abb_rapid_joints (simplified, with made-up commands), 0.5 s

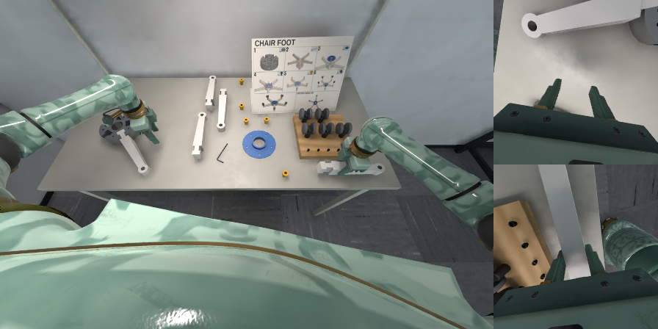R joints 47 45 -60 92 89 -101 150, 455 -283 58, -1 0 -100, -98 -19 1, 36. L joints 45 63 -54 86 98 -93 -16, 445 448 91, 1 0 -100, 89 47 0, 54. Torso joints 381. Base. Camera 114 12 618, 45 9 -89, 19 -98 0
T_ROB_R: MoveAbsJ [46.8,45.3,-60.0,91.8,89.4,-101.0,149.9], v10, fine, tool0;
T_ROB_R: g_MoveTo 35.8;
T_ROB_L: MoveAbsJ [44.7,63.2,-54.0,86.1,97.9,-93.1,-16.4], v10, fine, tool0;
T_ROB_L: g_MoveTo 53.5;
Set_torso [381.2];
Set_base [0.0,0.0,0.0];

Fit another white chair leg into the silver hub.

T_ROB_R: MoveAbsJ [46.8,45.3,-60.1,92.0,89.4,-101.1,150.1], v10, fine, tool0;
T_ROB_R: g_MoveTo 0.0;
T_ROB_L: MoveAbsJ [52.8,52.3,-60.8,91.3,97.3,-101.8,59.5], v300, fine, tool0;
